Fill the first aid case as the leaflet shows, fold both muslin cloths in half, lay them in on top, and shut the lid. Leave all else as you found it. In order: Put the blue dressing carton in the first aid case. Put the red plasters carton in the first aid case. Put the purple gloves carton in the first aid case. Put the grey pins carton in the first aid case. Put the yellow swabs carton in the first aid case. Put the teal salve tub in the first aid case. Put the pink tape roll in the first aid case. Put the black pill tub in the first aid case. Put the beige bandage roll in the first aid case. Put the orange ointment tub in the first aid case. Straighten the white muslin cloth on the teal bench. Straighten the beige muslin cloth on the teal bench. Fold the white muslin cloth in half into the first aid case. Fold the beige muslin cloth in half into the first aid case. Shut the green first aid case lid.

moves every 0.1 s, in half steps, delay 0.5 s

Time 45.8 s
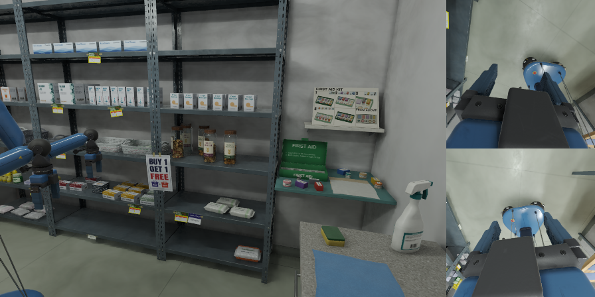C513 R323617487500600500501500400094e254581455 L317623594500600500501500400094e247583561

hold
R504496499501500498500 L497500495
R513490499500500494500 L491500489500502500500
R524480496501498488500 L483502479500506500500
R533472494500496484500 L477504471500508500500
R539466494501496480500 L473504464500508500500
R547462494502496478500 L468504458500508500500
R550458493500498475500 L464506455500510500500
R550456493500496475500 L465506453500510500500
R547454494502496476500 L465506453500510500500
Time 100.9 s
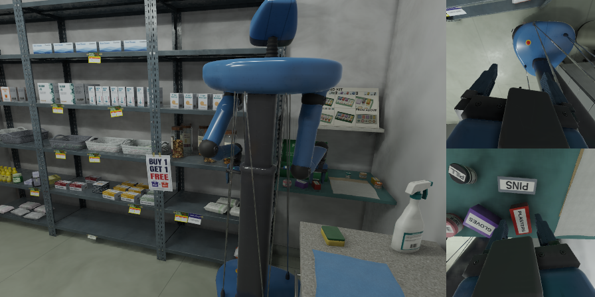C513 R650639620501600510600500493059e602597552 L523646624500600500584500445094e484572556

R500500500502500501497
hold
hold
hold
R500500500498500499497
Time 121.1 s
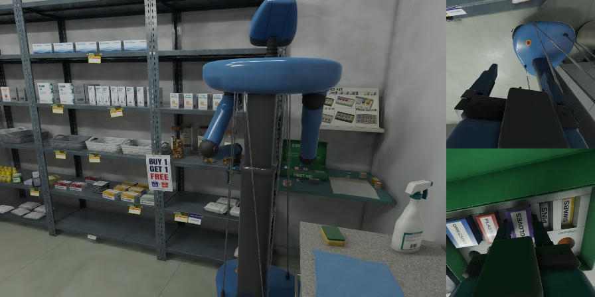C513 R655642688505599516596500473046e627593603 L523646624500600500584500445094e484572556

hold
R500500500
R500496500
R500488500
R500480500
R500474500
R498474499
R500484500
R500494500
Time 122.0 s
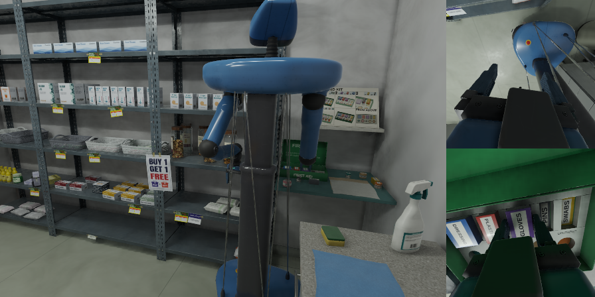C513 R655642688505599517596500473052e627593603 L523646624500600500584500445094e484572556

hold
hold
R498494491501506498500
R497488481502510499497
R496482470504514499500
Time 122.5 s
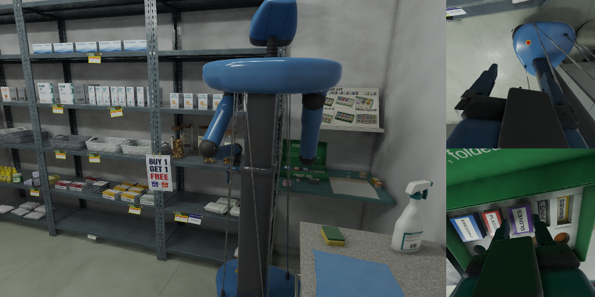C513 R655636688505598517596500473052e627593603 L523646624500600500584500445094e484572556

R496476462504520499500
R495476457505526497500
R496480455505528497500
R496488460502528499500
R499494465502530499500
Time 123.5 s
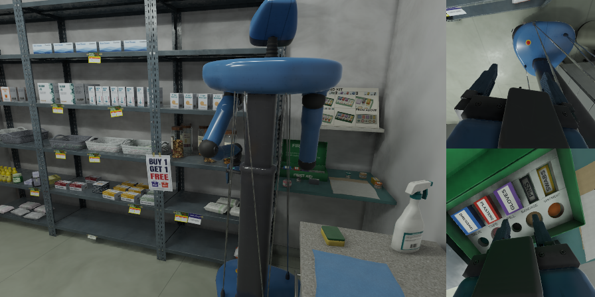C513 R654629674513597519584499446049e622597591 L523646624500600500584500445094e484572556

R499498466501530498500
R499498466502530501500
R499496466502530499500
R499496466501530498500
R499498466500530500500
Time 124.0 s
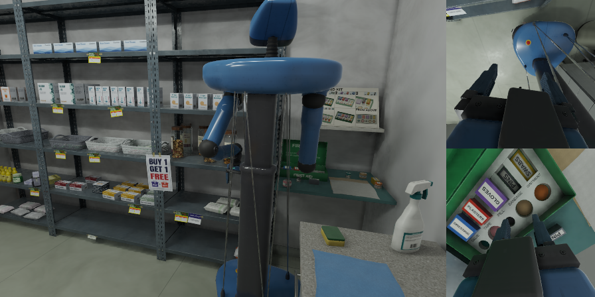C513 R653629665519597516567499426049e620599584 L523646624500600500584500445094e484572556

R500502469500528500500
R500506471499528502500
R500510475501530504500
R502512476501530504500
R502512476499530504500
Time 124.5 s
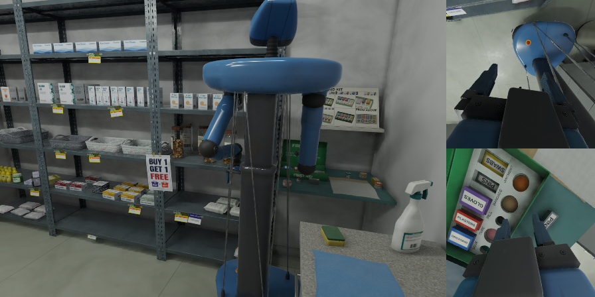C513 R653628655525596511540500408049e618600577 L523646624500600500584500445094e484572556

R502512476499530504500
R500512477499530504500
R500512477501530504500
R502512478501528504500
R502512478498528506500
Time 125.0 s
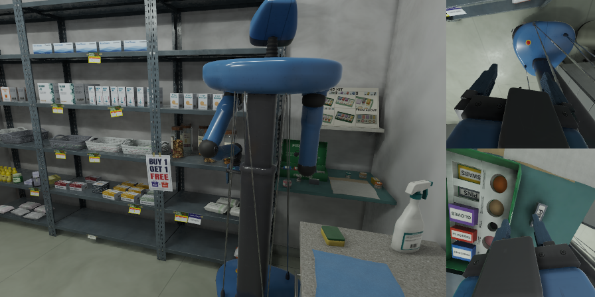C513 R653630647524597504513501401049e617600573 L523646624500600500584500445094e484572556

R499510479498526506500
R500508484501522504500
R501506488501518502500
R501504490500512500500
hold
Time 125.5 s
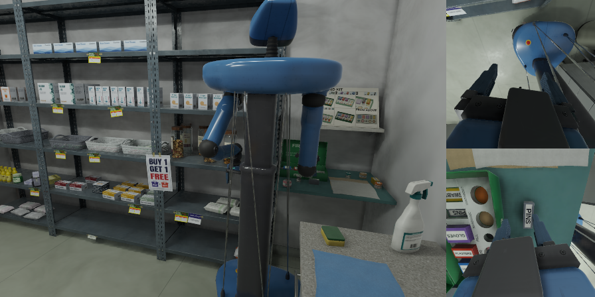C513 R653633641520598498484501401049e616600571 L523646624500600500584500445094e484572556

R500502500500502500500
hold
R500500500
hold
hold
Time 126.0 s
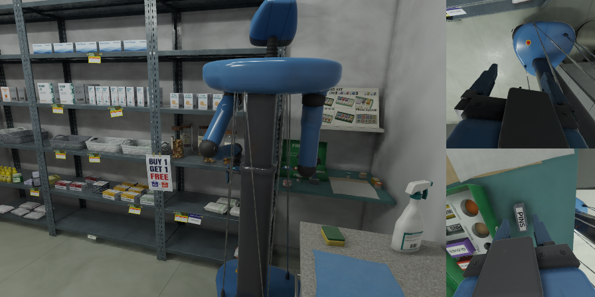C513 R654635637517598494468500405049e615600569 L523646624500600500584500445094e484572556

R500502500
R501504498499498502500
R502504499
R502504501
R500512500
R500522500
R500522500
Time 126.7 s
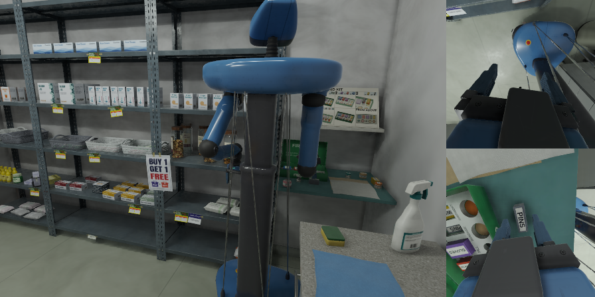C513 R654636637517598494467500405049e615600569 L523646624500600500584500445094e484572556

R500518500
R498514499
R500510500
hold
hold
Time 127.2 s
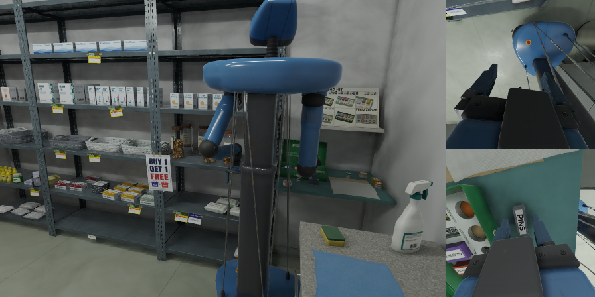C513 R654640637516599494468499405049e615600569 L523646624500600500584500445094e484572556

R500500500500500500497
hold
hold
R500500500500500500497
hold
R500498500500500500497
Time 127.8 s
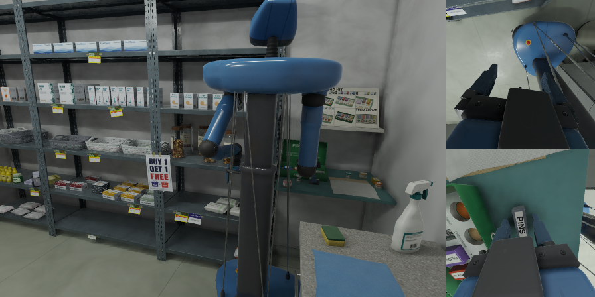C513 R654642637516599494468500405049e615600568 L523646624500600500584500445094e484572556

hold
R500500500500500500497
hold
R500500500500500500497
hold
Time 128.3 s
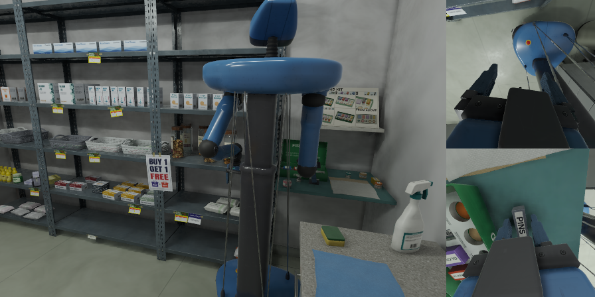C513 R654643637516599494468499405039e615600568 L523646624500600500584500445094e484572556

R500498500500500500497
hold
R500500500500500500497
hold
R500500500500500500497
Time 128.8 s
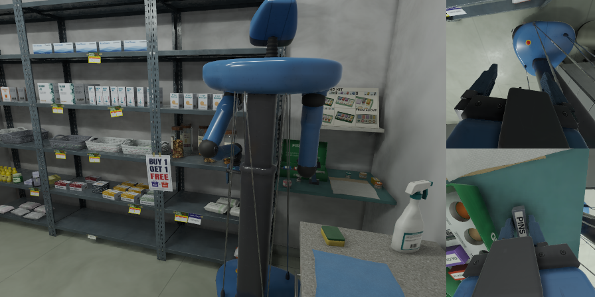C513 R654643637516599494468499405034e615600568 L523646624500600500584500445094e484572556

hold
R500500500500500500497
hold
R500500500500500500497
hold
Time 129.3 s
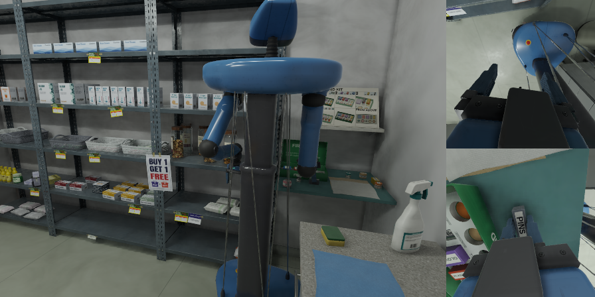C513 R654642637516599494468499405024e615600568 L523646624500600500584500445094e484572556

R500500500500500500497
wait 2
R501488498501496498500
R499474498499492498500
R498464499499486496500
R501460502500480494500
R501466502498476491500
R501474504500474492500
R499480502500474492500
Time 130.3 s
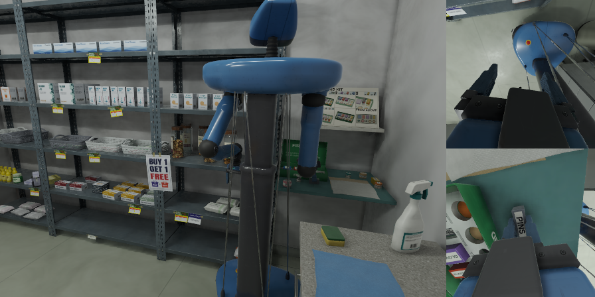C513 R654641637517598494470500405023e615600568 L523646624500600500584500445094e484572556

R499482504500472492500
R501482504500472492500
R501482504501472490500
R499482504501472490500
R501482504500472492500
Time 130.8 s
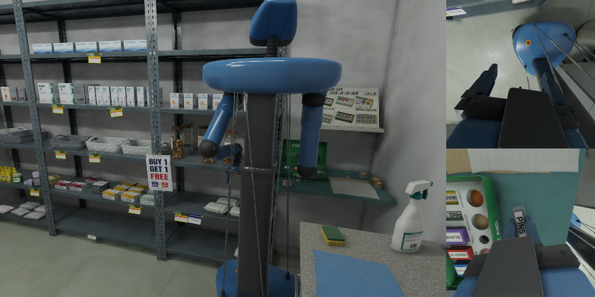C513 R654632637524597498491501400023e614600567 L523646624500600500584500445094e484572556

R501482504500474492500
R500484506500472494500
R503488511499472496500
R508492517501472498500
R509494519500472500500
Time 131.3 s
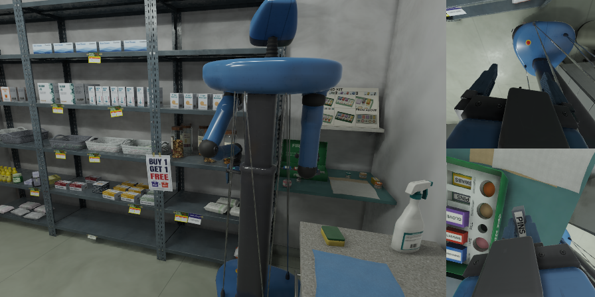C513 R654627639532594506518501402023e614600563 L523646624500600500584500445094e484572556

R509494519499472502500
R509496521499470502500
R509496521499470502500
R507496519498472501500
R509496519498472501500
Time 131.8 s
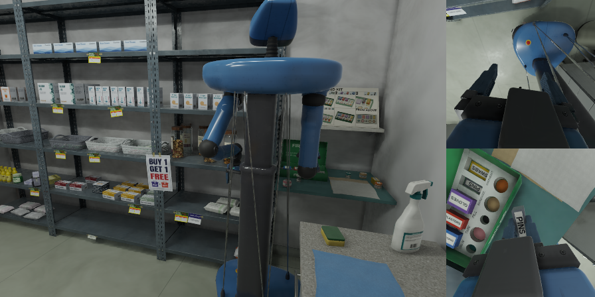C513 R655624642533593515543499410023e613599562 L523646624500600500584500445094e484572556

R510496523499470502500
R511498530499470502500
R511500536498472501500
R513502543498472501500
R514502547498472501500
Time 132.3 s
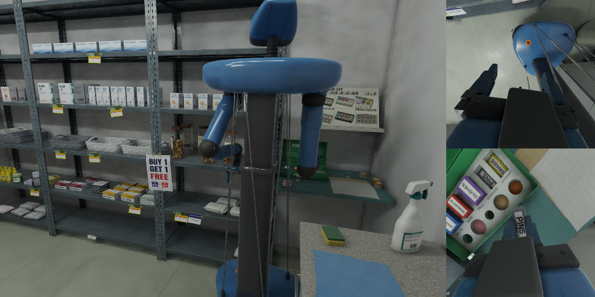C513 R657623647526594522566499425023e614600566 L523646624500600500584500445094e484572556

R516502550498472501500
R516502550496472501500
R516504550496472501500
R516510556495478503500
R517518560495486503500
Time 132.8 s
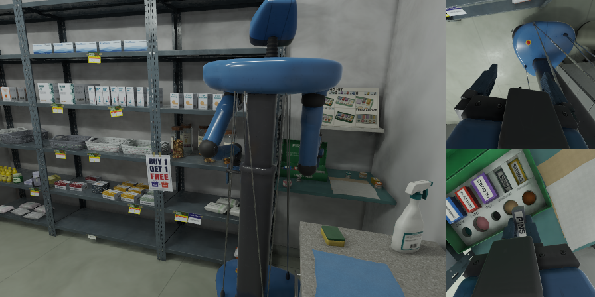C513 R660623656519595527583499444023e617600574 L523646624500600500584500445094e484572556

R517522560495492503500
R515522554496496501500
R511516542498498501500
R507512529498498501500
R505512514496498501500
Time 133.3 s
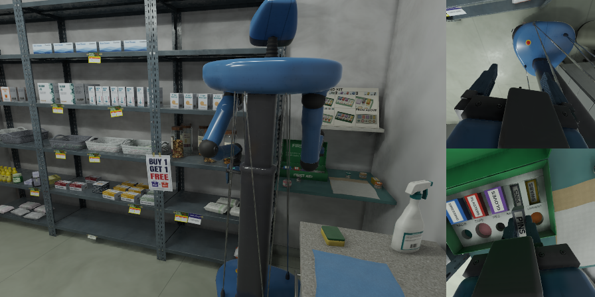C513 R665625672510596526595499468023e625598588 L523646624500600500584500445094e484572556

R501514504494500500500
R499516502491500502500
R499518502491500502500
R502516501
R500514500
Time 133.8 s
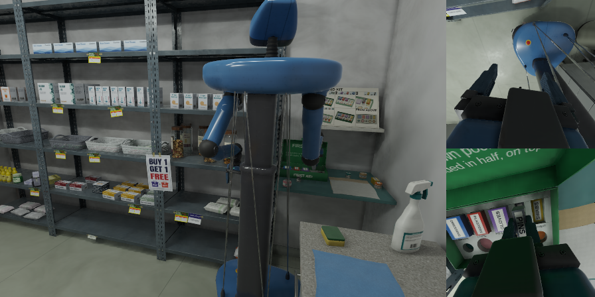C513 R668630683507597522596500472023e630594600 L523646624500600500584500445094e484572556

R501508498
hold
R500500500
hold
hold
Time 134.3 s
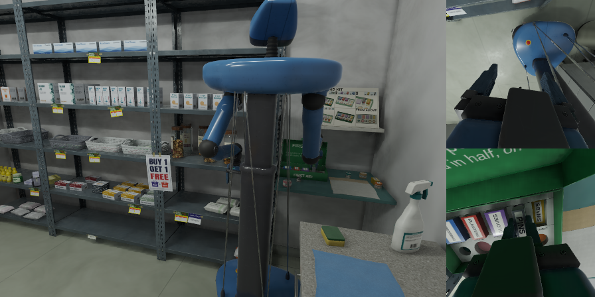C513 R669635684506598516596499472023e631592604 L523646624500600500584500445094e484572556

R500500500
R500502500
R499504502
R498506501
R498508499
R501510498
R500510500
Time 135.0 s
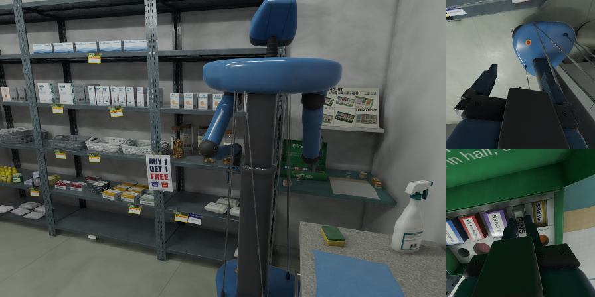C513 R669635684506598517596499472023e631592603 L523646624500600500584500445094e484572556

R500510500
R500510500
R500512500
R500512500
R500508500
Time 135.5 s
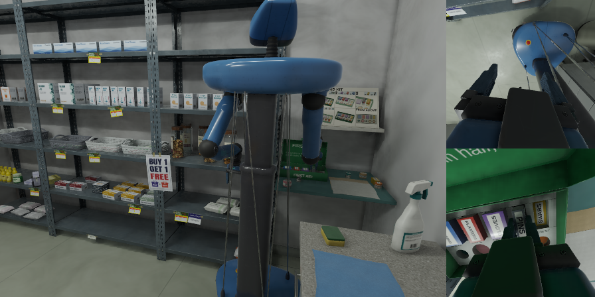C513 R668638684506598516596499472023e631592603 L523646624500600500584500445094e484572556

hold
hold
hold
R500500500499500502506
R500502500
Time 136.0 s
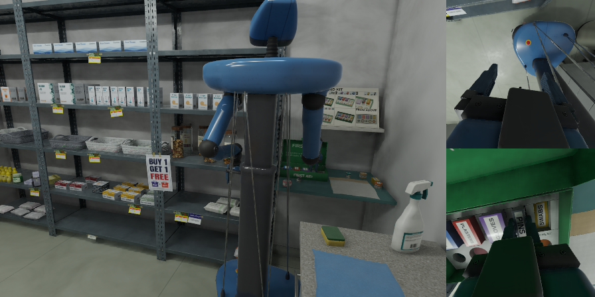C513 R668641684506598516596499472023e631593603 L523646624500600500584500445094e484572556

R500502500500500500500
R500500500
R500498500
R500494500
R500488500
R500480500
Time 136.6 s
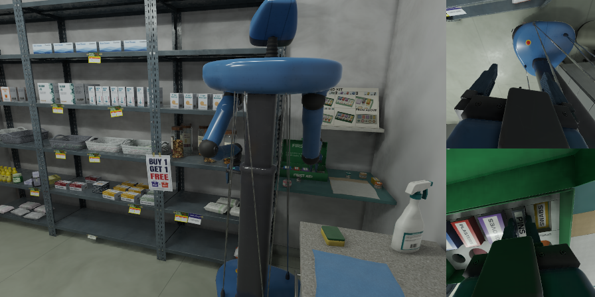C513 R669641684505599516596500472023e631593603 L523646624500600500584500445094e484572556

R500474500
R500474500
R500484500
hold
hold
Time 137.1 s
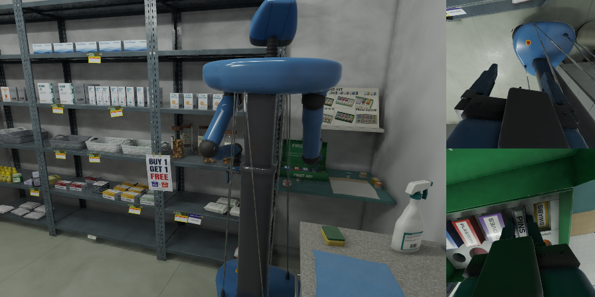C513 R668640684505599516596500472029e631593603 L523646624500600500584500445094e484572556

R498496491502504501509
R496490482502508499528
R497484474505514497500
R497480466507520498540
R501480459507524498540
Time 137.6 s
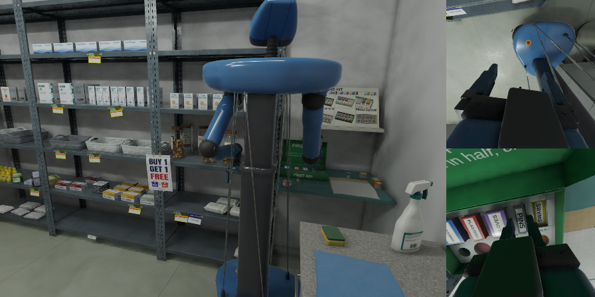C513 R668635684505598517596499472029e631592604 L523646624500600500584500445094e484572556

R507480458507528498536
R522486465507528498500
R535492470505528495500
R541496472503530495500
R541498472503530497500
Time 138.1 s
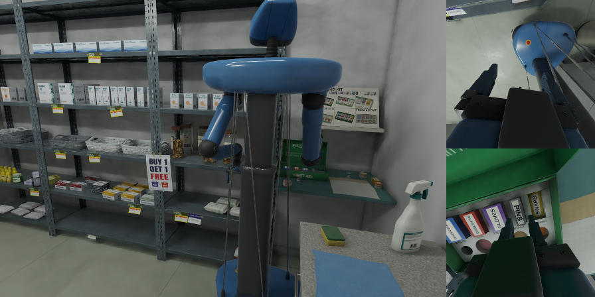C513 R668632679509598519593499462040e629595598 L523646624500600500584500445094e484572556

R542496474503528497500
R542494474503528495500
R543496472503530495500
R545496473505530495500
R552498475503528497500
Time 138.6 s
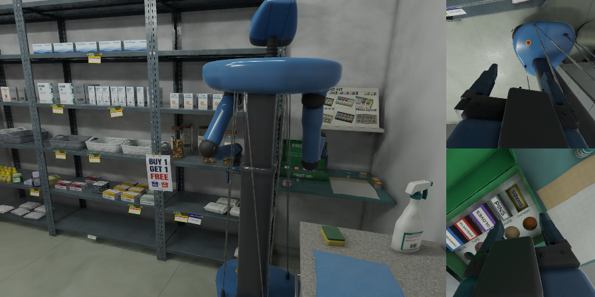C513 R673629670517596522581500441076e627597590 L523646624500600500584500445094e484572556

R560502477501528496500
R570504478501530496500
R577504477501530498500
R578504480501528498500
R578504480501528498500
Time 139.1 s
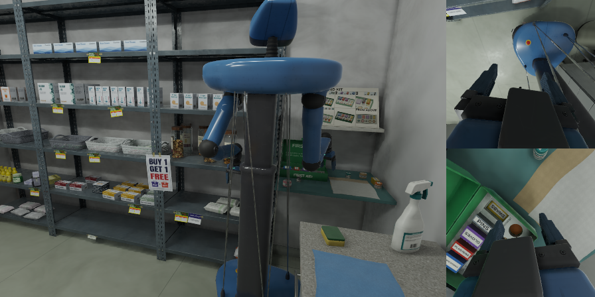C513 R686628662527594519559500419076e628597588 L523646624500600500584500445094e484572556

R579504478501530498500
R578504480501530498500
R578506480501530496500
R579506478501530496500
R579506478501528498500
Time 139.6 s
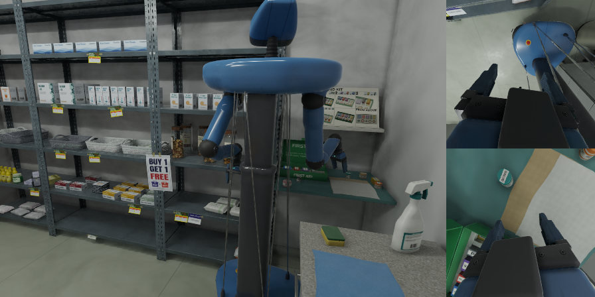C513 R706629655533594512534500406076e635595591 L523646624500600500584500445094e484572556

R578506480501526498500
R579508482499524498500
R579510484498522499500
R572510486500518500500
R563510488501514498500
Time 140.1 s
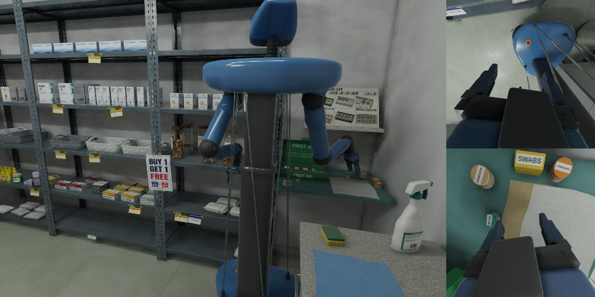C513 R728631649537593502506500400076e646590597 L523646624500600500584500445094e484572556

R548506490501510498500
R531502494500506500500
R515502498500504500500
hold
hold
